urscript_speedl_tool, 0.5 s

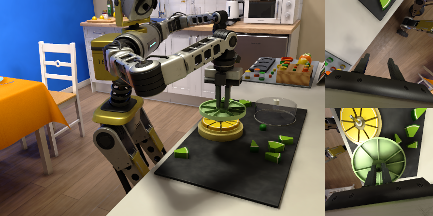R 179 404 971, 0 100 0, 90 0 -43, 15. L 265 416 1580, 0 100 0, -100 0 4, 53. Base. Camera 1411, -2 39 92, 100 5 0

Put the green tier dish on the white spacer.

speedl(in_tool([0.215, -0.054, -0.028, 0.00, -0.01, -1.72]), a=5) # right
rq_move(255) # right
speedl(in_tool([0.000, 0.000, 0.000, 0.00, 0.00, 0.00]), a=5) # left
rq_move(133) # left
set_base([0.000, 0.000, 0.000])
